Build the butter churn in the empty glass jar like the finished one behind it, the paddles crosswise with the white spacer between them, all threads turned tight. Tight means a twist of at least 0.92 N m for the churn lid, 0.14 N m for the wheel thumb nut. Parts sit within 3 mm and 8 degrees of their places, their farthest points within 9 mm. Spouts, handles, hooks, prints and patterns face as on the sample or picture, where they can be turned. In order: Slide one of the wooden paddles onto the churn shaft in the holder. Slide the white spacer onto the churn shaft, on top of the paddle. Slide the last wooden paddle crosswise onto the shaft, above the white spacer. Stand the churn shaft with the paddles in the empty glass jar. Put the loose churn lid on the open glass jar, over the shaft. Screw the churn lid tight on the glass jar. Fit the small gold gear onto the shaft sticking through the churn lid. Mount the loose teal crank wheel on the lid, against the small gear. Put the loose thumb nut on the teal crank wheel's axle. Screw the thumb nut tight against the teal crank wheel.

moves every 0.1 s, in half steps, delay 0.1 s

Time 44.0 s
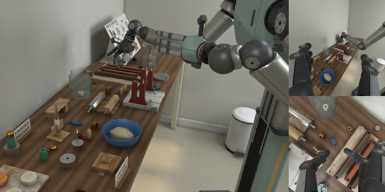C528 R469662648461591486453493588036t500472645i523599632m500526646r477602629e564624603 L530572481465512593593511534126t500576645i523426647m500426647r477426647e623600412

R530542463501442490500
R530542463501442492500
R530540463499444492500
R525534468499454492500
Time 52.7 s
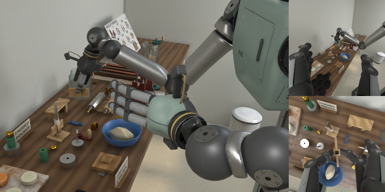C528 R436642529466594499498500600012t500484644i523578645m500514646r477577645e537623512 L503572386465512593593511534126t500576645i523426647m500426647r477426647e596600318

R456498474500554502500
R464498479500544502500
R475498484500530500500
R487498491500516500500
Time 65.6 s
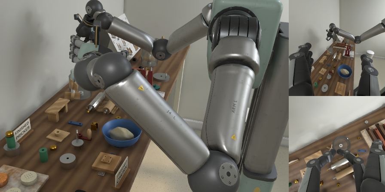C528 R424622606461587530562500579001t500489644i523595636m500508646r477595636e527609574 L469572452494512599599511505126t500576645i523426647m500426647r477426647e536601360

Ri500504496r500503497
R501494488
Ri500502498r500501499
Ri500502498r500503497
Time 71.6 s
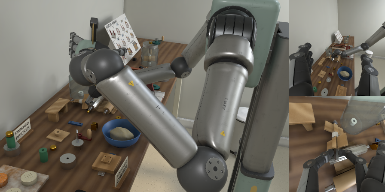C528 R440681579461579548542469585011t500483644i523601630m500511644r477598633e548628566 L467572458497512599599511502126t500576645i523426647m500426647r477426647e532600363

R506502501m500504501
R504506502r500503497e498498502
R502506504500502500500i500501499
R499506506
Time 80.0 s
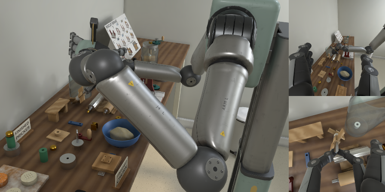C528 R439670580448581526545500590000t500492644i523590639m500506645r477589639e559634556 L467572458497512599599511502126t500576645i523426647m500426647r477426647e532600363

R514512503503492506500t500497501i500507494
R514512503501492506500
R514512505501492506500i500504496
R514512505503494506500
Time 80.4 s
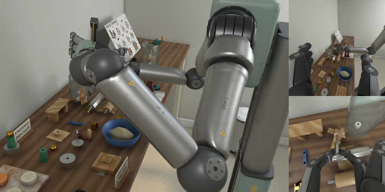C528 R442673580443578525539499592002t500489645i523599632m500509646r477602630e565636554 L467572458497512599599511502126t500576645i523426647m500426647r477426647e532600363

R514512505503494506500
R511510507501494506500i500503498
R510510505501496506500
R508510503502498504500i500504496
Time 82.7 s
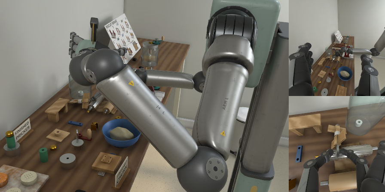C528 R446679581435572524533499594016t500482645i523602629m500516646r477602630e573638552 L467572458497512599599511502126t500576645i523426647m500426647r477426647e532600363

R498496502483506492500
R498496504483506490500
R499496506483508490500
R499496506483508490500
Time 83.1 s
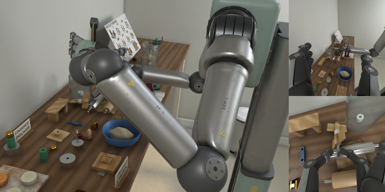C528 R445679581441579517539509592016t500482645i523602629m500516646r477602630e568637548 L467572458497512599599511502126t500576645i523426647m500426647r477426647e532600363

R500498504485506491500
R500496504490504495500
hold
hold
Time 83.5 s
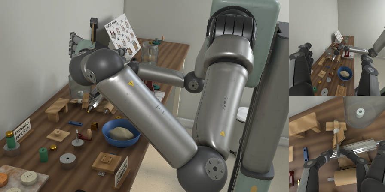C528 R445679582446583512543516589016t500482645i523602629m500516646r477602630e562636545 L467572458497512599599511502126t500576645i523426647m500426647r477426647e532600363

hold
R508502503501500506500
R512504501503502510500
R514506499503502512500
R512508499503500510500e524504498
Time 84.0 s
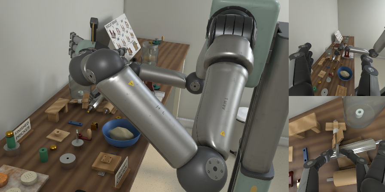C528 R446679582443581513543516589016t500482645i523602629m500516646r477602630e564636544 L467572458497512599599511502126t500576645i523426647m500426647r477426647e532600363

R508510499501500506500
R506510499
R504510498
R504508498
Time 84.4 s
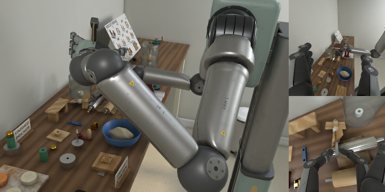C528 R447682581439578514542517589016t500482645i523602629m500516646r477602630e568637543 L467572458497512599599511502126t500576645i523426647m500426647r477426647e533600363

hold
hold
Rm500501501
hold
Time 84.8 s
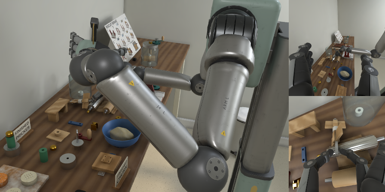C528 R448682581439578514542517589015t500482645i523602629m500515646r477602630e569637543 L467572458497512599599511502126t500576645i523426647m500426647r477426647e532600363

Rm500501502
Rm500502502
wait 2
R502504500498502500500m500503502
R504502498498506500500
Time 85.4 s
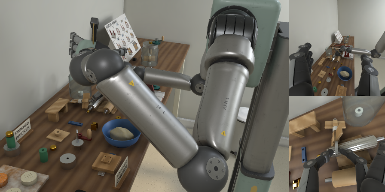C528 R448682581439578515543517589015t500482645i523602629m500515646r477602630e569637543 L467572458497512599599511502126t500576645i523426647m500426647r477426647e532600363

R504502496498510498500
R506502499498510498500
R506504499498508500500m500503501r500499501
R508504499
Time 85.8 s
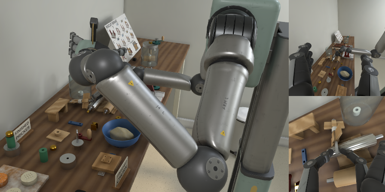C528 R448682581440578517547517586016t500482645i523602629m500516647r477602630e569637543 L467572458497512599599511502126t500576645i523426647m500426647r477426647e532600363

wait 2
Rm500502500r500502498
hold
Rm500499500
R506504501498500498500m500497499
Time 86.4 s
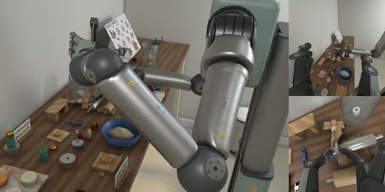C528 R448682581440578518548517586017t500482645i523602629m500517647r477601631e569637543 L467572458497512599599511502126t500576645i523426647m500426647r477426647e533600363

R506504501498494498500t500504499i500498502m500491497r500501499
R506502501t500508498i500494505m500486495r500498502
R504500500498498502500t500509497m500486495r500494505
Rt500499501i500502498m500505502r500503497
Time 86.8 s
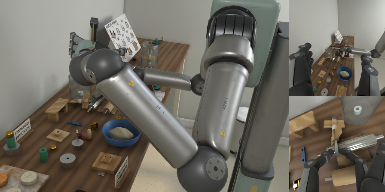C528 R448682581440578516545517588008t500484644i523601631m500510645r477600632e569637543 L467572458497512599599511502126t500576645i523426647m500426647r477426647e532600363

Rm500508503
Ri500505496m500509503r500506494
Rm500504501r500506494
Rr500506494
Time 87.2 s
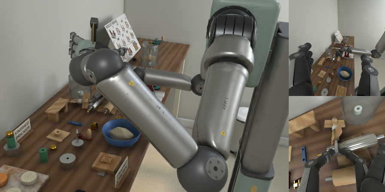C528 R448682580439578515545517588011t500484645i523602629m500513646r477598633e569637543 L467572458497512599599511502126t500576645i523426647m500426647r477426647e532600363

R500500502508502497500r500507493
R498502500519504494500
R500502500517504494500r500505495
Rr500503497
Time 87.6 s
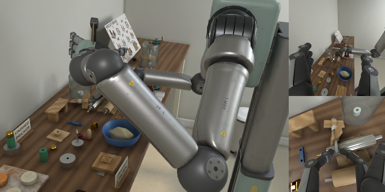C528 R448682580441578522546510588013t500484645i523603629m500514646r477600631e570637547 L467572458497512599599511502126t500576645i523426647m500426647r477426647e532600363

Rr500502498
Rm500499500
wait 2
Rt500503500m500497500
Rt500501499m500498499
Rt500508497i500498501m500489495r500502499
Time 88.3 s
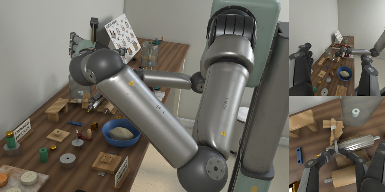C528 R448682580443578524547507588013t500484645i523603629m500514647r477600632e569637548 L467572458497512599599511502126t500576645i523426647m500426647r477426647e532600363

Rt500515494i500495504m500478490r500499501
Rt500521490i500494505m500470483r500496503
Ri500494505r500494505
Ri500494505m500475486r500494505
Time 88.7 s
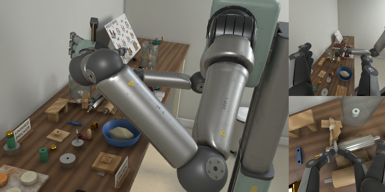C528 R448682580443578524547507588002t500488644i523598633m500508644r477598633e569637548 L467572458497512599599511502126t500576645i523426647m500426647r477426647e532600363

Rt500515493i500494505m500480490r500494505
Rt500509497i500493505m500489496r500493505
Rt500507498i500493504m500492497
Rt500508497i500495503m500488495
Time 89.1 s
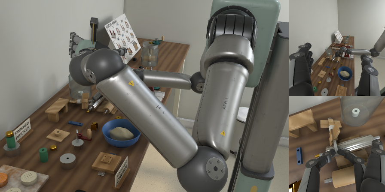C528 R448682580443578524547507588003t500488644i523591639m500509645r477591639e569637548 L467572458497512599599511502126t500576645i523426647m500426647r477426647e532600363

Rt500510496i500495503m500486493
Ri500494504m500485492
Rt500512495i500494503m500483492
Rt500513494i500497501m500482491
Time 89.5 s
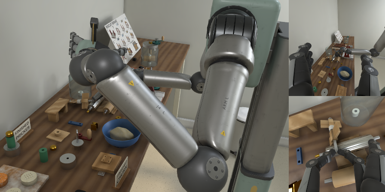C528 R448682580443578524547507588003t500488644i523584643m500508645r477589640e569637548 L467572458497512599599511502126t500576645i523426647m500426647r477426647e532600363

R502500502m500483492
R500498502500500498500t500512495i500498501
R498494504500500496500i500496502
R496492504505498492500t500511496m500484493
R496490502509496491500t500507497m500490496r500499501
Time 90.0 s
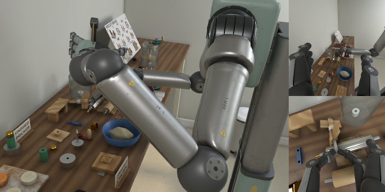C528 R447682581444579524547506588003t500488644i523581644m500508645r477589640e568637549 L467572458497512599599511502126t500576645i523426647m500426647r477426647e532600363

R496490504513494491500t500504499m500494498
R494492503513494489500t500503499i500500499m500494498r500501499
R494492503513494489500i500502499m500494498
R496492504511494491500i500504498m500495498r500504497
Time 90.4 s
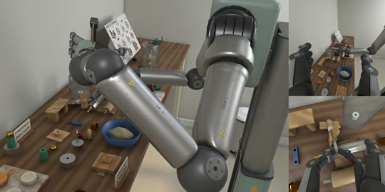C528 R446680581449581529544495590004t500488645i523578645m500509646r477587641e564636555 L467572458497512599599511502126t500576645i523426647m500426647r477426647e532600363

R498494504509496493500t500503499i500505498
R500496502506498497500i500505498r500506496
R502498502504498498500i500505498m500496498r500507495
Ri500504498
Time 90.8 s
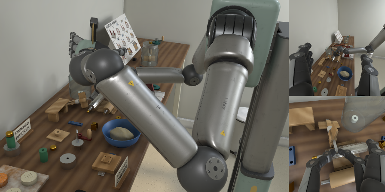C528 R445679582453581533541487590004t500488645i523583643m500509646r477587641e561634560 L467572458497512599599511502126t500576645i523426647m500426647r477426647e533600363

Rt500502499i500503498r500506496
Ri500503498
Rt500503499m500495498
Ri500501499
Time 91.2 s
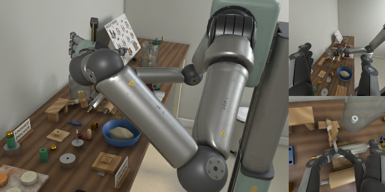C528 R445679582453581534540486591005t500487645i523587641m500510646r477592638e561634561 L467572458497512599599511502126t500576645i523426647m500426647r477426647e533600363

Rt500504498i500499500r500501499
hold
R502496500502500500500
R502492500504498498500t500504499i500499501m500494498r500501499
R502492500510494497500
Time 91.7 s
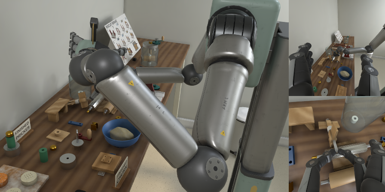C528 R445679581453581534540486591004t500488644i523587640m500510646r477592638e561634561 L467572458497512599599511502126t500576645i523426647m500426647r477426647e533600363

R504494500516492498500i500498501
R504498500516494498500r500503498
R502500502512496497500
R502502500508496497500t500503499i500501500m500495498
